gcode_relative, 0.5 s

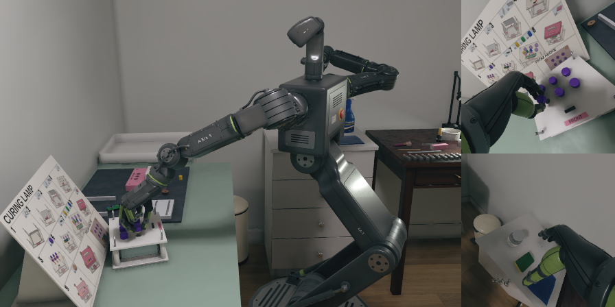R 220 -564 259, 2 -1 -100, 74 -67 2, 96, tips 15 -12 123, 21 106 124, 4 106 125, -13 107 122, -28 104 102. L 281 685 98, 1 0 -100, -73 -69 -1, 14, tips 14 -33 125, 23 -63 126, 6 -60 125, -10 -43 56, -22 -42 51. Base. Camera -469 1526 661, 45 -84 -31, -88 -47 -2

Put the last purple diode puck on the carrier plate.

T2 G91 G1 X-0.6 Y-0.4 Z-7.3 A0.0 B0.0 C0.0 S0.0
